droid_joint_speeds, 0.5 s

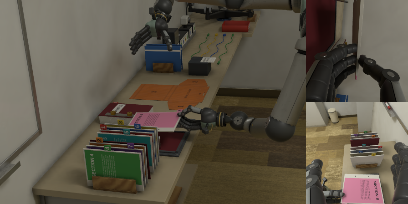R joints 86 16 -68 55 -63 32 137, 688 78 410, 1 88 -48, 100 -1 -1, 126, tips 0 -75 145, 23 74 147, 0 74 147, -23 74 147. L joints 20 19 -81 85 70 -16 -148, 586 56 113, 100 -5 0, 1 11 99, 0, tips 0 10 145, 23 -7 146, 0 -7 146, -23 -6 145. Torso joints 796. Base. Camera 157 1902 956, 26 -89 -38, -96 -26 -6

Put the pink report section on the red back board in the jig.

[0.00, 0.00, 0.00, 0.00, 0.00, 0.00, 0.00, 0.00, 0.000, 0.000, 0.000, 0.000, 0.000, 0.000, 0.000, 0.000, 0.000, 0.000, 0.000, 0.000, -0.04, -0.16, 0.04, -0.28, 0.06, 0.11, 0.13, 1.00, 0.000, 0.000, 0.000, 0.000, 0.000, 0.000, 0.000, 0.000, 0.000, 0.000, 0.000, 0.000, 0.000, 0.000, 0.000, 0.000]
